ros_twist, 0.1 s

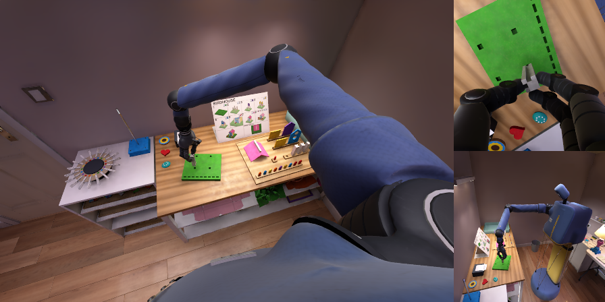R 767 -62 147, -4 2 -100, -67 74 4, 9, tips 0 -17 176, 15 19 178, -15 10 175. Base. Head -22 50. Camera 130 -34 912, 59 -24 -77, -37 -93 0

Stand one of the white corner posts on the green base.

twist: {linear: {x: -0.004, y: 0.020, z: -0.097}, angular: {x: 0.00, y: 0.00, z: 0.00}}
gripper: {position: 0.000}
thumb: {thumb_x: 0.000, thumb_y: 0.000, thumb_z: 0.000}
index: {index_x: 0.000, index_y: 0.000, index_z: 0.000}
middle: {middle_x: 0.000, middle_y: 0.000, middle_z: 0.000}
cmd_vel: {linear: {x: 0.000, y: 0.000}, angular: {z: 0.00}}
head: {pan: 0.00, tilt: 0.00}
